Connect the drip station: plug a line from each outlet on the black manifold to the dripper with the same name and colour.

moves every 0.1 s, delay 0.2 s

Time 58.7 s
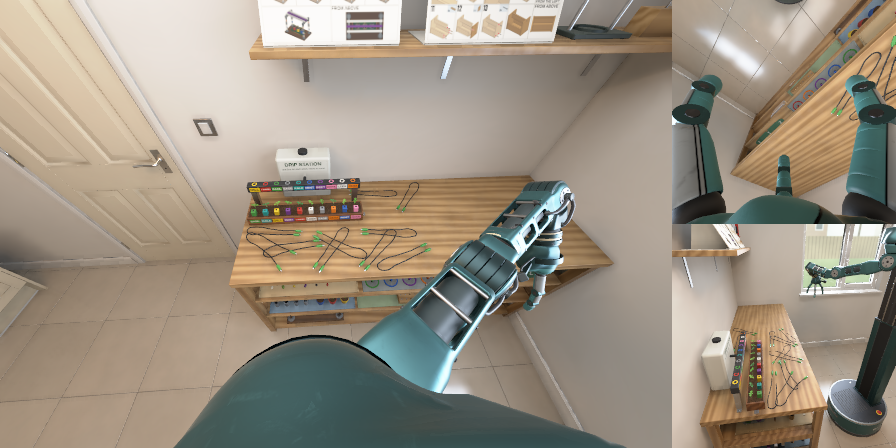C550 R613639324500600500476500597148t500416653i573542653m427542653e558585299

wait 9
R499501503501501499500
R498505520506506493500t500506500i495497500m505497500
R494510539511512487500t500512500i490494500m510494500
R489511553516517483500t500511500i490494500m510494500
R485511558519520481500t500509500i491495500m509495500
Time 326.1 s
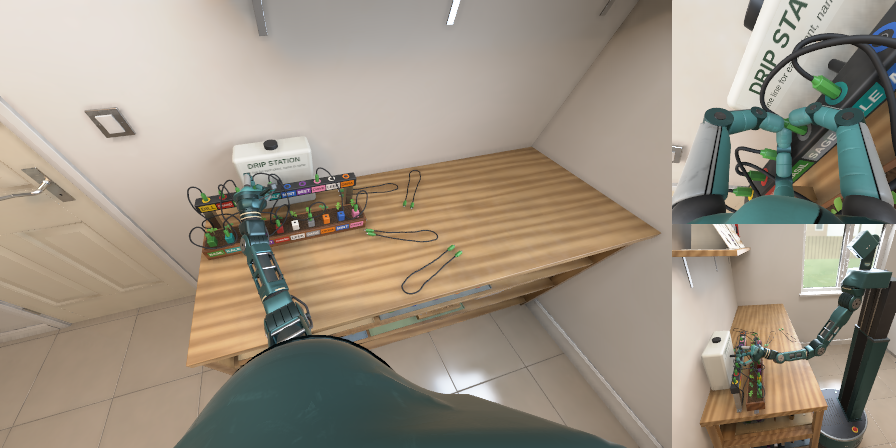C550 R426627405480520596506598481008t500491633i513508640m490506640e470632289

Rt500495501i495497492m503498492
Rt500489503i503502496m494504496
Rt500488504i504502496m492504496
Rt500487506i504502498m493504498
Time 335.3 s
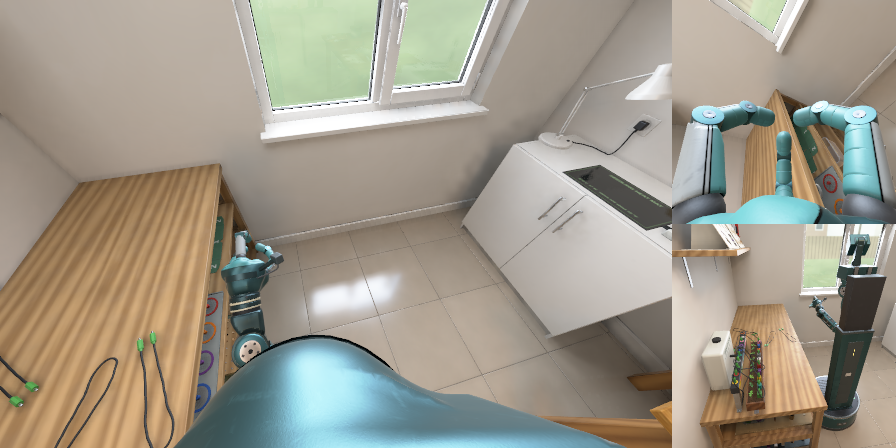C550 R443616336480521596507598480024t500479636i518510636m482510636e504647240

R499501502 B503499534
B503499540
B504499545
B504499551
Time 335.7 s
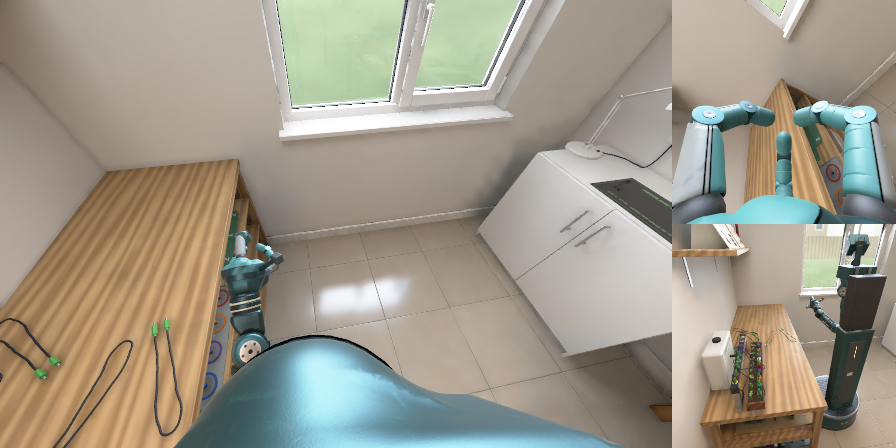C551 R443617336480522596507598479024t500479636i518510636m482510636e504647239

R499500500 B504499556
B505499561
B505499567
B505499571
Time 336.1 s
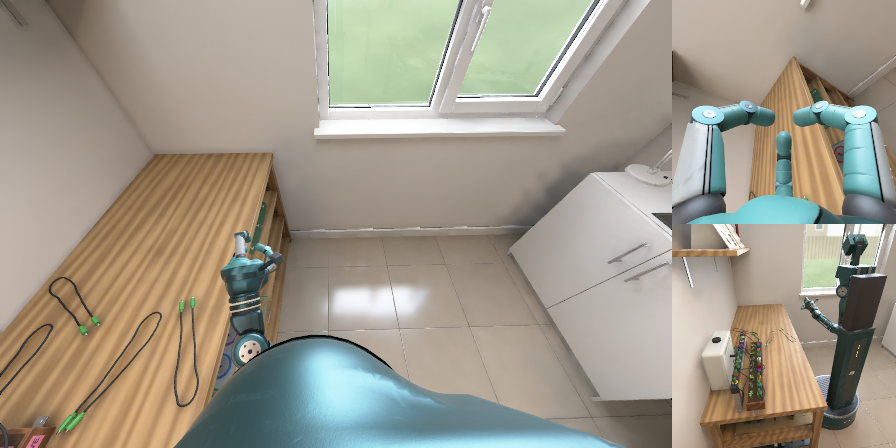C550 R443616336480521596507598479024t500479636i518510636m482510636e504647239

R500500499 B506499575
B507499578
B507499582
B506499585
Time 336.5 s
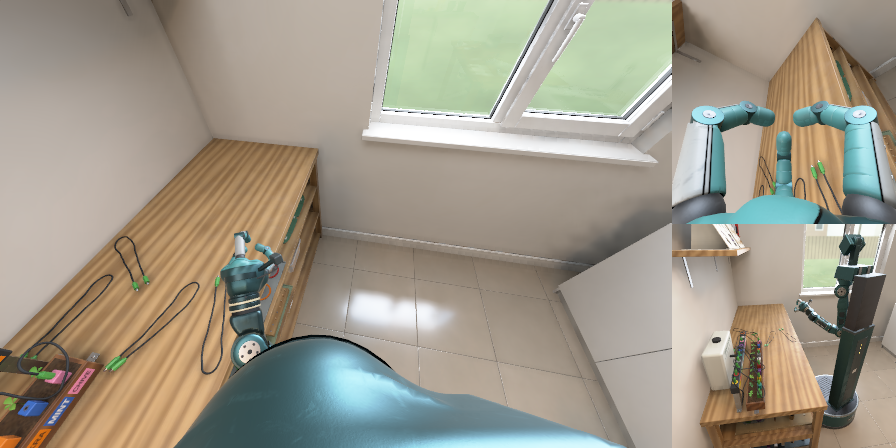C550 R443616336480521596507598480024t500479636i518510636m482510636e504647239

R499500500 B507499587
B507499588
B507499589
B507499589
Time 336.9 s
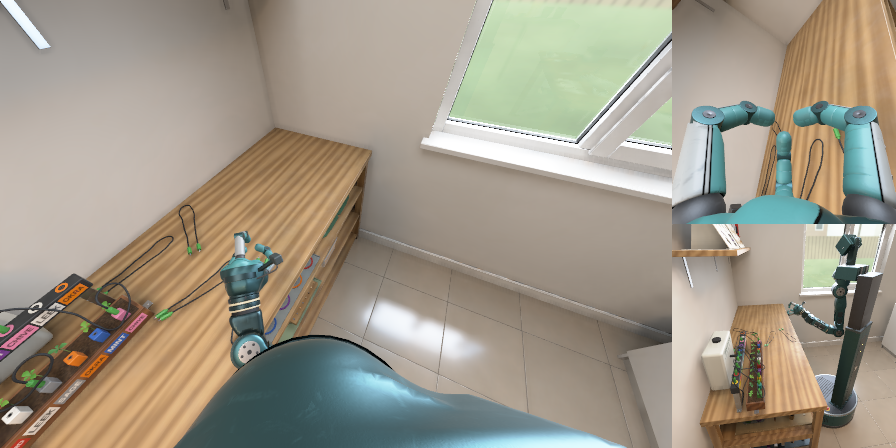C550 R443616336480521596507598480024t500479636i518510636m482510636e504647239

B508499589
B508499589
B507499588
B507499585
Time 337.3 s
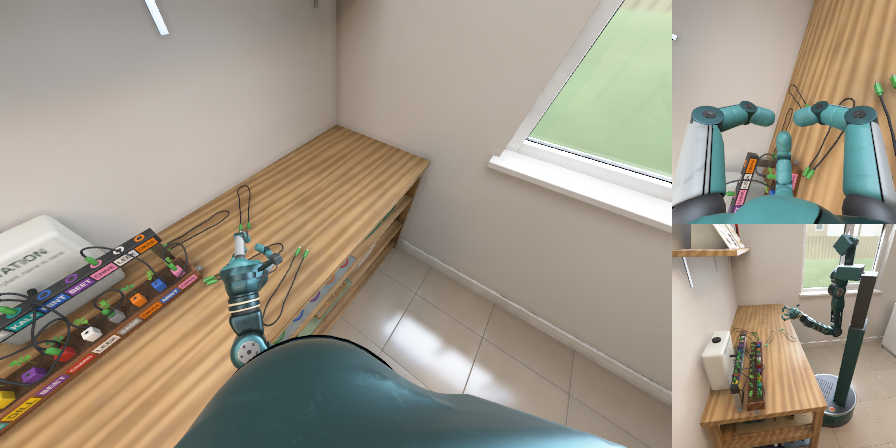C550 R443616336480521596507598479024t500479636i518510636m482510636e504647239

B507499581
B507499578
B507499575
B507499570
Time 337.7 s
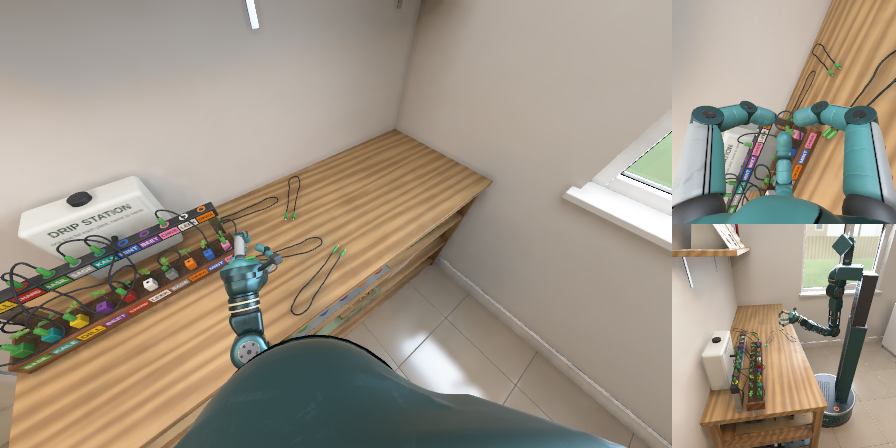C550 R443616336480521596507598480024t500479636i518510636m482510636e504647239

B506499566
R501500500 B505499560
B505499554
B505499546
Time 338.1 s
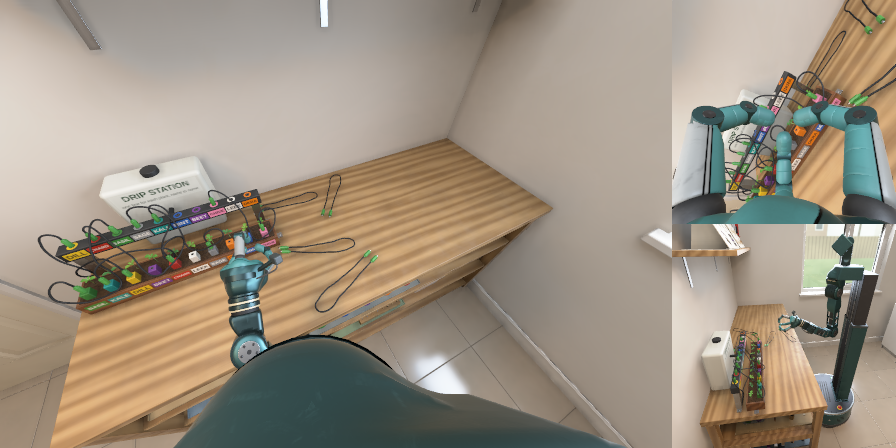C551 R443617336480522596507598479024t500479636i518510636m482510636e504647239

B504498540
B504498534
B503498527
B502498520
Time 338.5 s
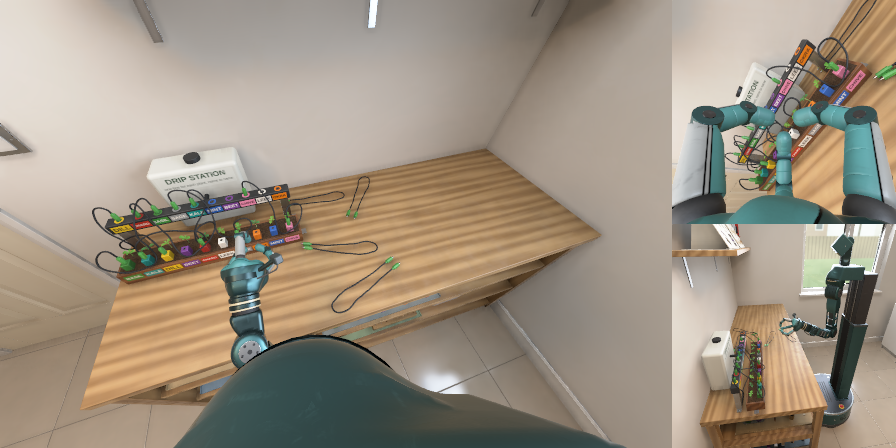C550 R443617336480521596507598479024t500479636i518510636m482510636e504647239

R501499500 B501498512
hold
R501500501
hold
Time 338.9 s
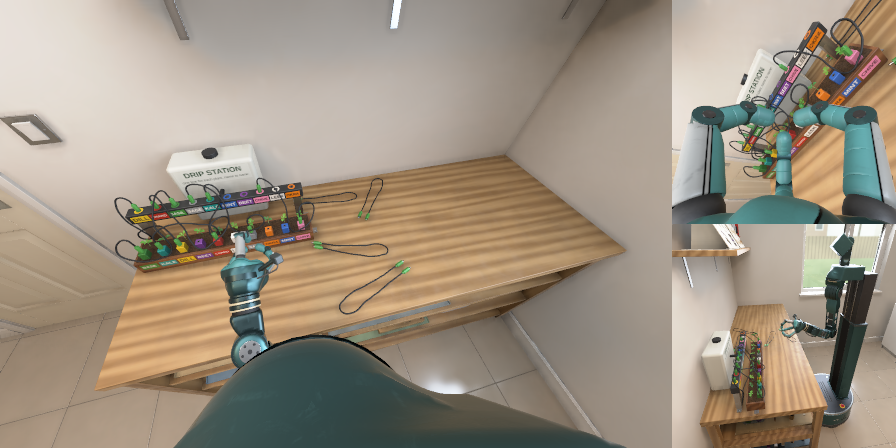C550 R443616336480521596507598480024t500479636i518510636m482510636e504647239

hold
hold
hold
R512505505503504488500t500494500i505503500m495503500 B500500500
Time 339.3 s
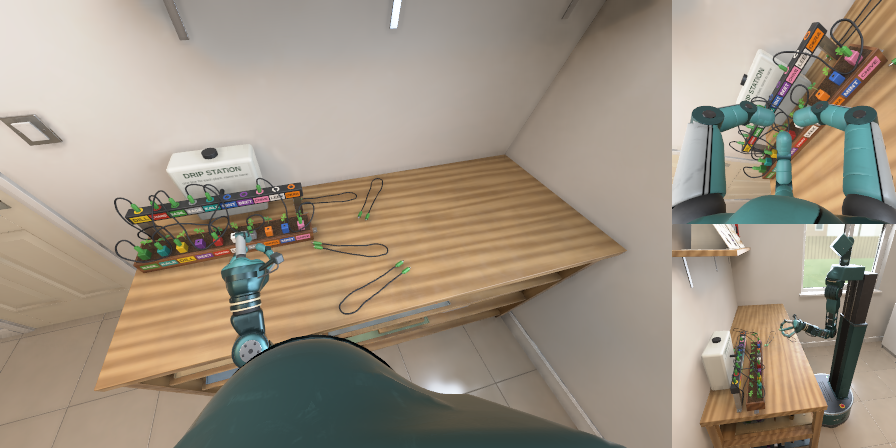C550 R443616336480521596507598479024t500479636i518510636m482510636e504647239

R523510510506509475500t500489500i510506500m490506500
R527512512508511468500t500486505i514508507m486508507
R525512511508511466500t500489507
R523511511508510466500
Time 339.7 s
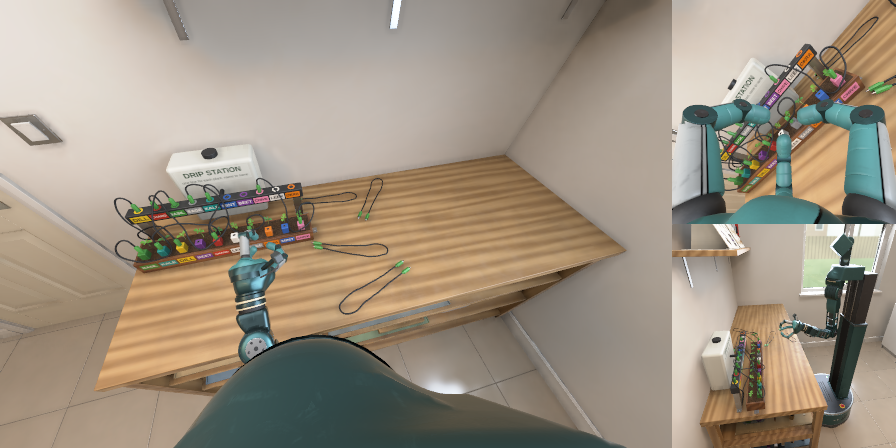C550 R450619339493519598528595484039t500472637i524514636m476514637e504646238

R522510510507509466500
R522510510506509465500
R521510509505509465500
R520510509505509466500
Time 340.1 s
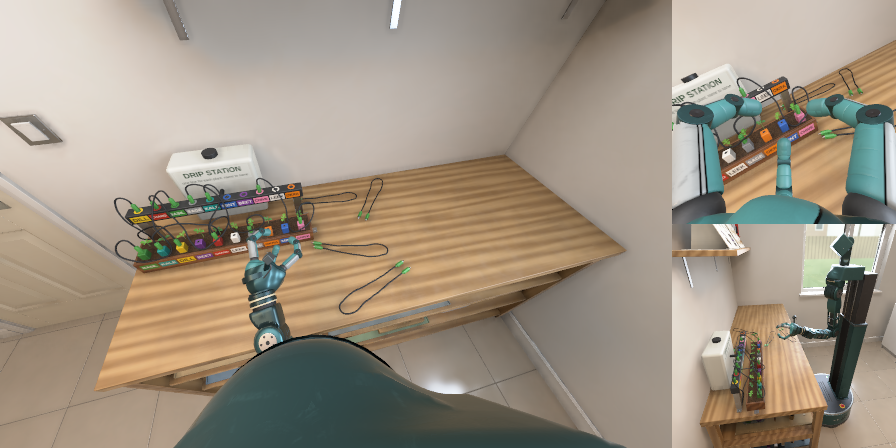C550 R460623343514506599569571486058t500463643i532519643m468518643e505646234

R520510509504508466500
R521510509504508465500
R521509509503508465500
R520510509502507465500
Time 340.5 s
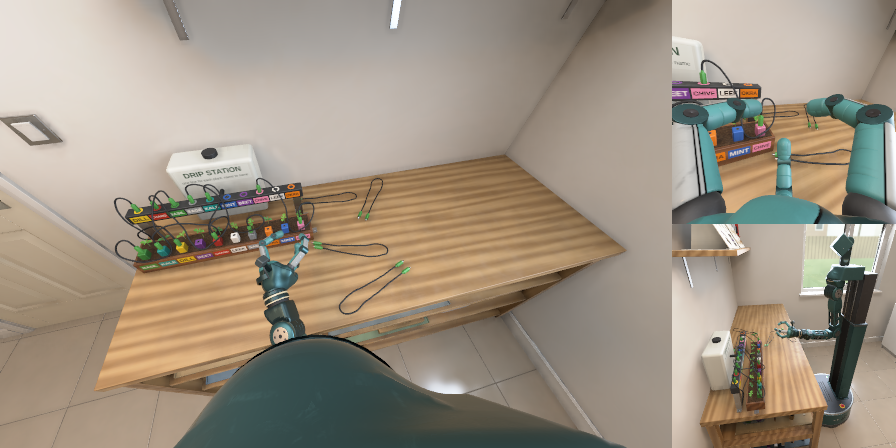C550 R469627347525489596593529479058t500463643i532519643m468519643e504646231

R521510509501507464500
R522510508501507464500
R522510508500506465500
R522510507499506465500
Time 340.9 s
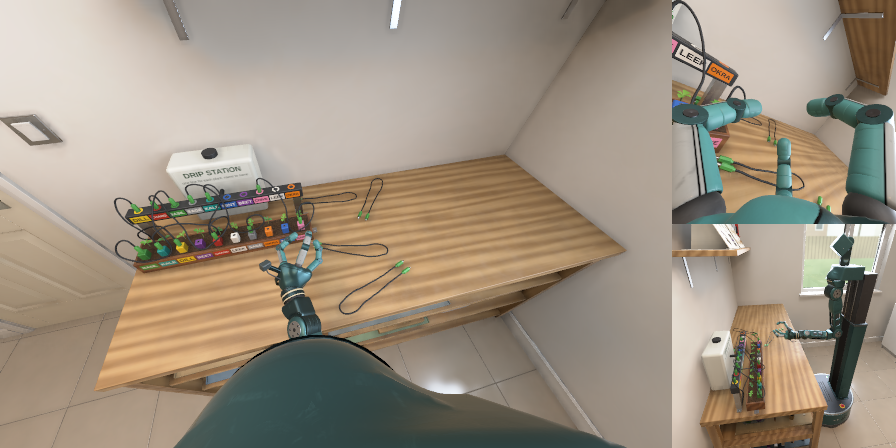C550 R478630351525472593593479469058t500463643i532519643m468519643e501645229

R523509507498505464500
R523509507497505464500
R524508506496504464500
R524508505495503465500
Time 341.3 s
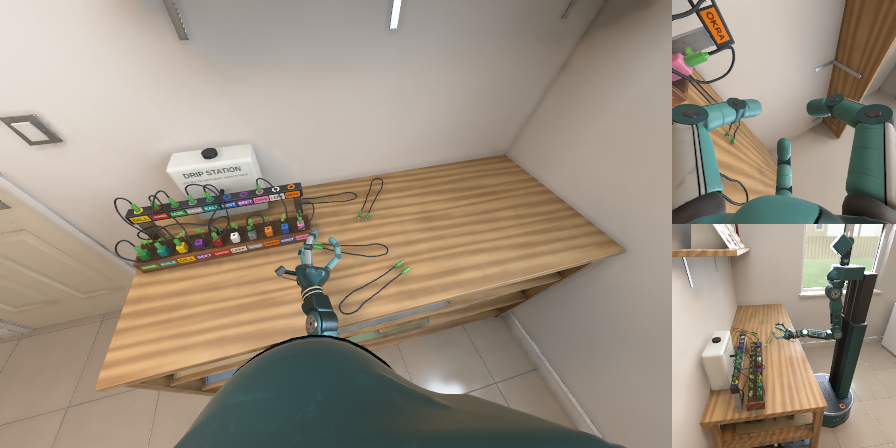C550 R487634354514462592567435463058t500463643i532519643m468519643e497646229

R524508504494503465500
R524507504493502465500
R525507504492501465500
R525507503491500465500
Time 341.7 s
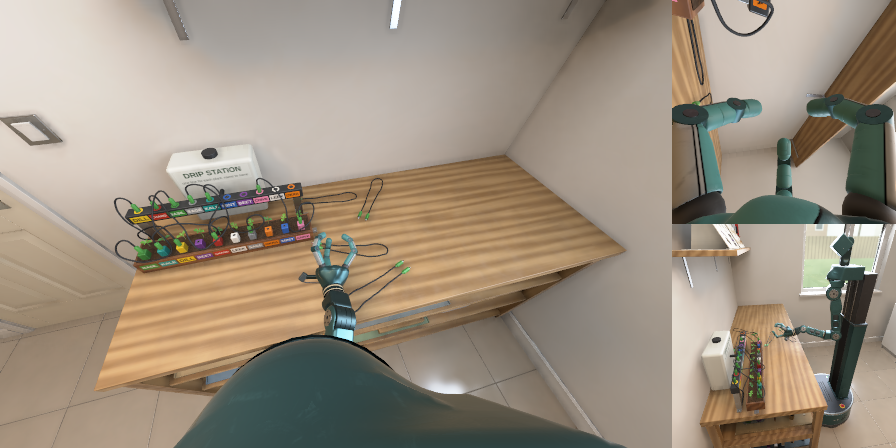C550 R496637356498466594523408467058t500463643i532519643m468519643e493646230

R525507502489499466500
R526507502488498466500
R526507501487498467500
R527507501485497468500
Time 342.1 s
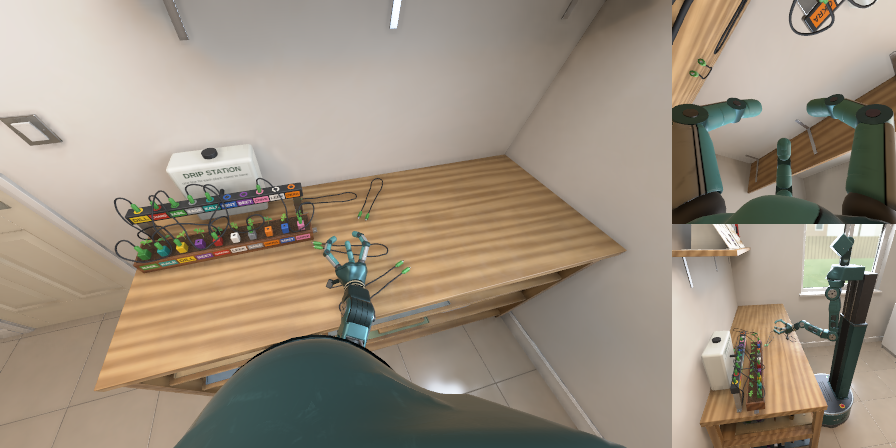C550 R507641357483485597474405481058t500463643i532519643m468519643e491647235

R527507500483496468500
R528507500481495469500
R530508500479495471500
R531509501477495473500
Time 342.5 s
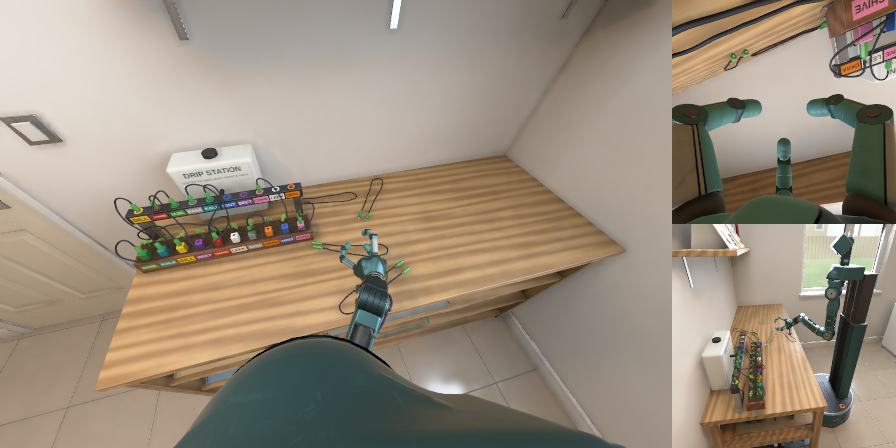C550 R518645357478517596433426498058t500463643i532519643m468519643e494647244

R533510501475494475500
R534510501472494479500
R535511501468495483500
R535512502466495488500
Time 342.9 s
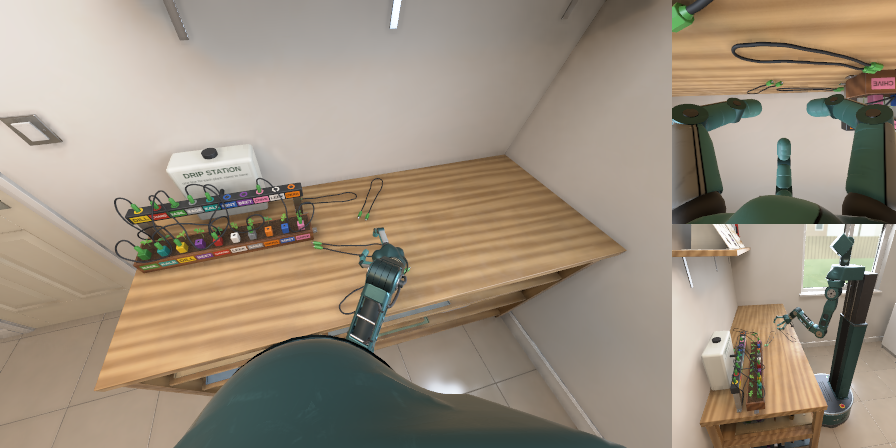C550 R532650357484556581409459511058t500463643i532519643m468519643e501646259

R534513502465496494500
R530514502465497499500
R524513502468498503500
R515510502475498505500
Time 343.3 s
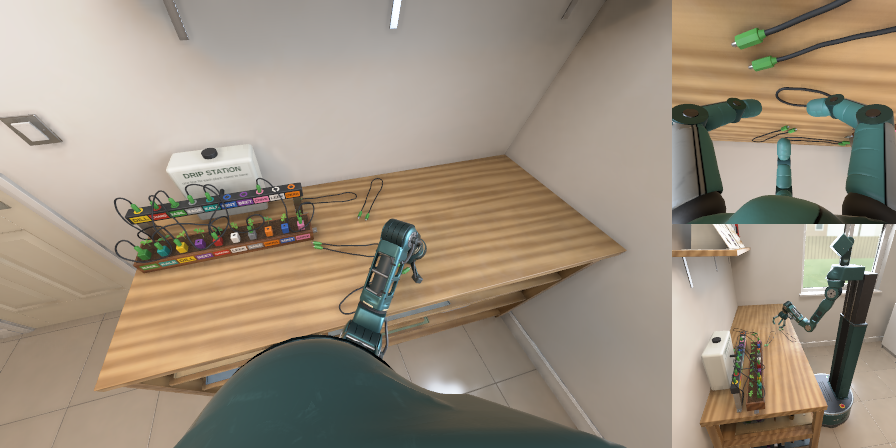C550 R547657356489590543404480519058t500463643i532519643m468519643e511638281

R508508501482499505500
R503507500488500503500
R501506500492500502500
hold
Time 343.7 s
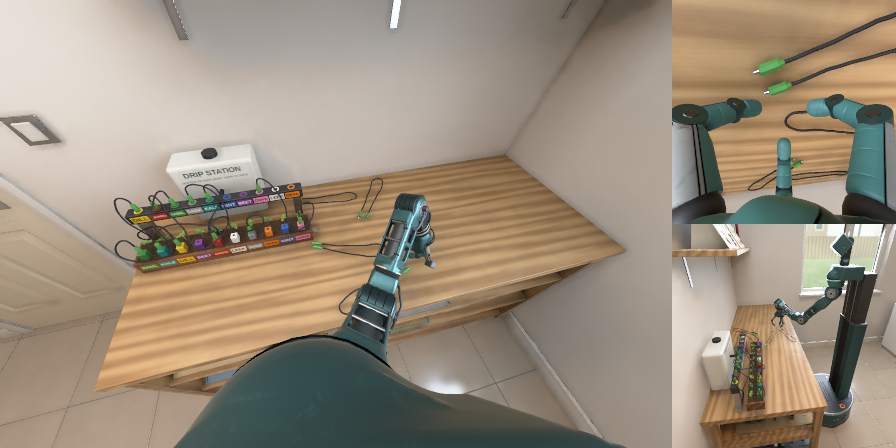C550 R553661356482598510405480523058t500463643i532519643m468519643e519626298

R500502500499500501500
hold
hold
R500504501500506499500
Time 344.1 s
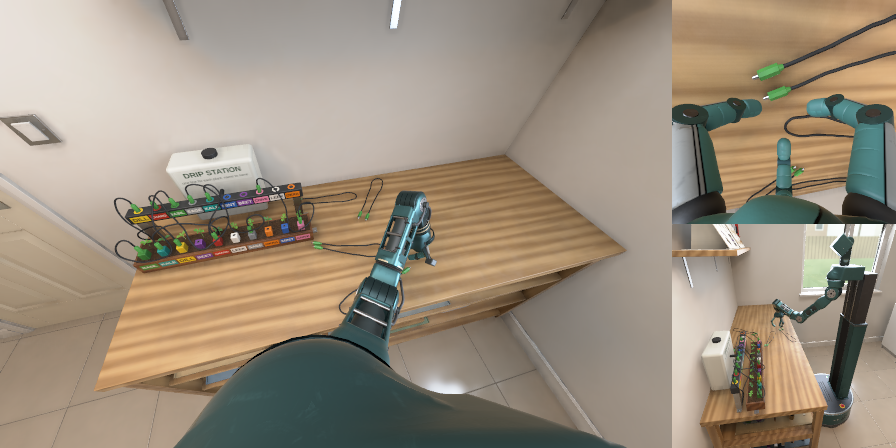C550 R553663356480598505405480524058t500463643i532519643m468519643e520623301

R499509502500511499500
R499511502500513500500
R500511502500513500500
R500511502500508500500
